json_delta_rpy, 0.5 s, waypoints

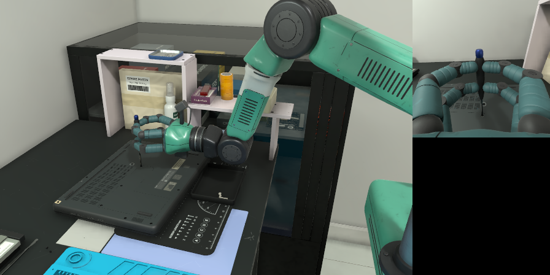R 283 699 907, 2 100 0, 100 -2 0, 5, tips 19 -11 130, 18 9 130, -18 10 130, -18 -12 130. Camera -444 314 1280, 87 24 -44, 27 -96 0

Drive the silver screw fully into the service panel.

{"arm": {"position": {"x": 2.2, "y": -0.8, "z": -2.1}, "rotation": {"roll": -0.2, "pitch": -0.1, "yaw": -21.9}, "grip": 0.00, "thumb": {"thumb_x": -0.1, "thumb_y": 9.4, "thumb_z": -5.5}, "index": {"index_x": 1.0, "index_y": -19.1, "index_z": -15.0}, "middle": {"middle_x": 1.0, "middle_y": -20.0, "middle_z": -15.1}, "ring": {"ring_x": 1.0, "ring_y": 20.2, "ring_z": -12.4}}}
